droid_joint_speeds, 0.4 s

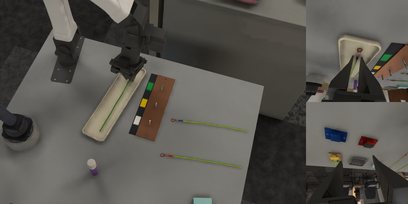R joints -3 -9 113 54 82 -21, 343 -305 122, 38 12 -92, -33 94 -1, 75. L joints 4 -1 130 57 64 -104, 284 247 18, -13 -42 -90, 96 -29 0, 18. Camera 435 -393 1035, -6 48 -87, 99 15 2

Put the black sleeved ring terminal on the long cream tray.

[0.00, 0.00, 0.00, 0.00, 0.00, 0.00, 0.00, 0.01, -0.08, -0.22, 0.41, -0.03, 0.00, 0.73]
